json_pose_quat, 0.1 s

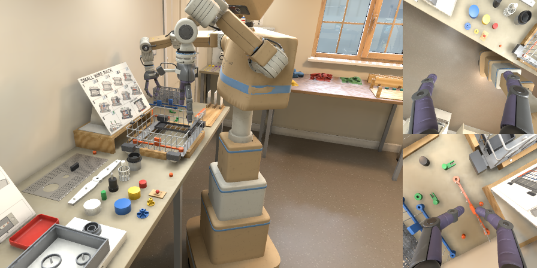R 409 -491 152, -10 20 -97, 88 47 1, 21, tips 0 -19 146, 0 18 147. L 370 421 397, 0 0 -100, 0 -100 0, 126, tips 0 75 146, 0 -74 147. Base. Camera 522 1272 725, -21 -88 -43, -97 22 3
{"right": {"position": [0.409, -0.491, 0.152], "rotation": [0.095, -0.510, -0.853, -0.062], "gripper": 0.021, "thumb": [0.000, -0.019, 0.146], "index": [0.000, 0.018, 0.147]}, "left": {"position": [0.370, 0.421, 0.397], "rotation": [0.000, -1.000, 0.000, 0.001], "gripper": 0.126, "thumb": [0.000, 0.075, 0.146], "index": [0.000, -0.074, 0.147]}, "base": [0.000, 0.000, 0.000]}

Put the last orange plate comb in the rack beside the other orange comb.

{"right": {"position": [0.417, -0.496, 0.144], "rotation": [0.069, -0.443, -0.893, -0.039], "index": [0.000, 0.018, 0.146]}, "left": {"position": [0.370, 0.421, 0.396]}}
